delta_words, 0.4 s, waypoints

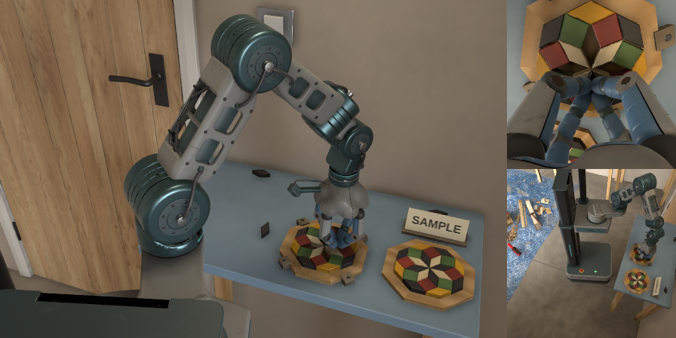R 170 786 841, 0 100 0, 69 0 72, 6, tips 0 -12 157, 12 0 158, 0 13 157, -13 0 157. Base. Camera 1626, -1 58 81, 100 1 0

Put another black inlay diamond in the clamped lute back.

R right 0 open 10t500494500i505500500m500505500r495500500 B500500500
